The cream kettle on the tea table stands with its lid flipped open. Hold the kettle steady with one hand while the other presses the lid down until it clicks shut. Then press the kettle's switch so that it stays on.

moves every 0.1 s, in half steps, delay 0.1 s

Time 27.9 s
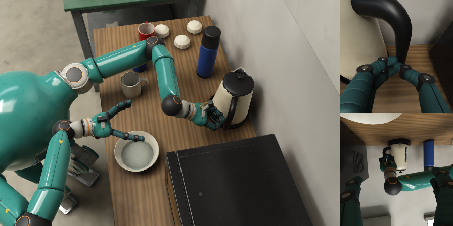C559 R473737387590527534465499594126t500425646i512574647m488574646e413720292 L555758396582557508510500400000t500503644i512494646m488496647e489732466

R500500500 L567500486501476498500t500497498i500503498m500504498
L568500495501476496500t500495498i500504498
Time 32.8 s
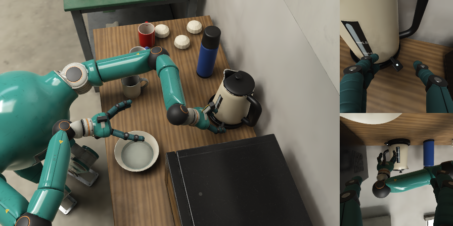C559 R473737387590527534465499594126t500425646i512574647m488574646e413720292 L549759398569567527537500407089t500554652i512446652m488450653e493734454

L426458499t500513495m500483495e488448510
L430460500e487448508
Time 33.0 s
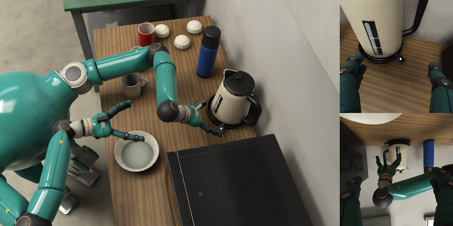C559 R473737387590527534465499594126t500425646i512574647m488574646e413720292 L541755398570566527537500407126t500573647i512430648m488430648e492730456

L439468499e489458500
L455476501e489462502
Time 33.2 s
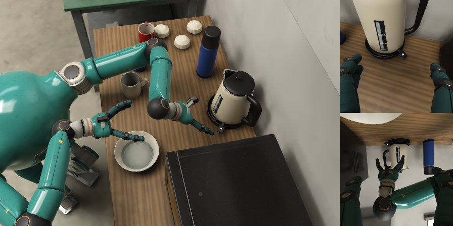C559 R473737387590527534465499594126t500425646i512574647m488574646e413720292 L535751398570566527537500407126t500575646i512427647m488427647e491725456

L468482501e490470503
L481490500e494480500
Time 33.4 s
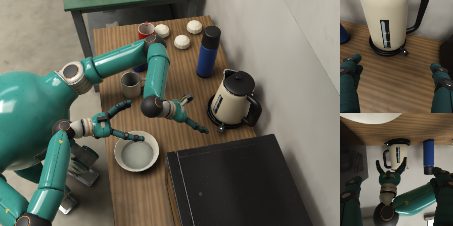C559 R473737387590527534465499594126t500425646i512574647m488574646e413720292 L529748399570566528537500407126t500575645i512427647m488426647e489721457

L494496500e497492501
hold
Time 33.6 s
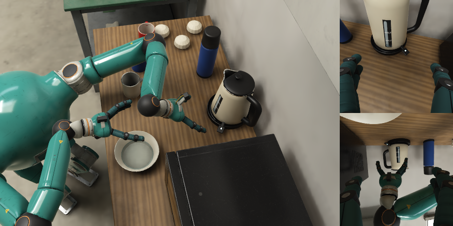C559 R473737387590527534465499594126t500425646i512574647m488574646e413720292 L527747399569567528537500407126t500575645i512427647m488426647e489718457

hold
hold
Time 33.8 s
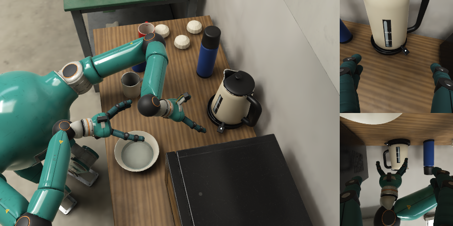C559 R473737387590527534465499594126t500425646i512574647m488574646e413720292 L527747399569567528537500407126t500575645i512427647m488426647e489718457

hold
hold
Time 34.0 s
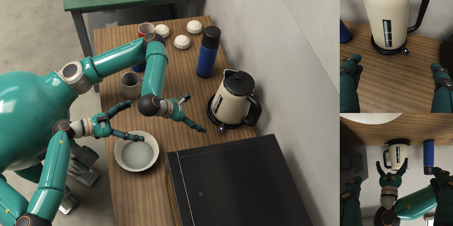C559 R473737387590527534465499594126t500425646i512574647m488574646e413720292 L527747399569567528537500407126t500575645i512427647m488426647e489718457

hold
hold
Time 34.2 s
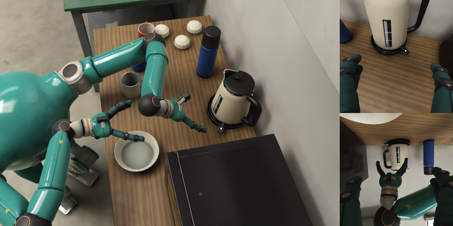C559 R473737387590527534465499594126t500425646i512574647m488574646e413720292 L527747399569567528537500407126t500575645i512427647m488426647e489718457

hold
hold
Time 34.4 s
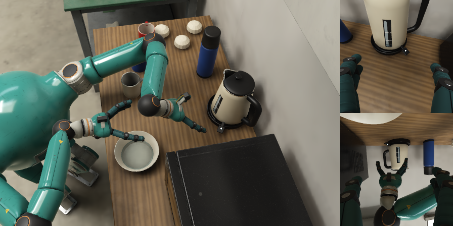C559 R473737387590527534465499594126t500425646i512574647m488574646e413720292 L527747399569567528537500407126t500575645i512427647m488426647e489718457

done
